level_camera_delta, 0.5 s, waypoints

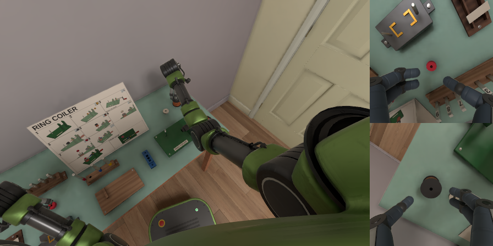R -51 692 657, 0 100 -1, -19 -1 -98, 69, tips 0 -44 144, 12 43 145, -12 43 145. L -583 712 60, 0 100 0, -100 0 3, 40, tips 0 29 129, 12 -28 130, -12 -28 131. Base. Camera 792, 0 84 54, 100 0 0

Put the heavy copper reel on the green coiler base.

R502570501500500500499t500500501i500500500m500500500 L500500500500500500501t500500500i500500500m500500500 B500500500
